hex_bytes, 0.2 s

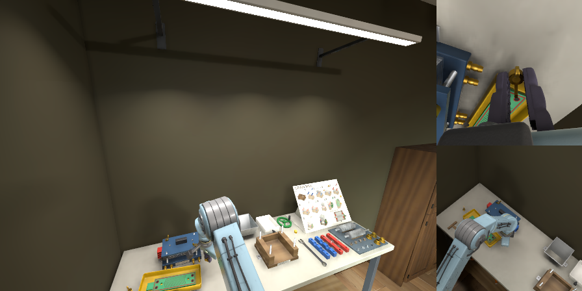R -57 708 610, 3 100 2, 79 -1 -62, 15. Base. Camera 773, 0 21 98, 100 0 0

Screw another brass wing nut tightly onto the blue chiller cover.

8626ED64D8297FD609FFF800800800
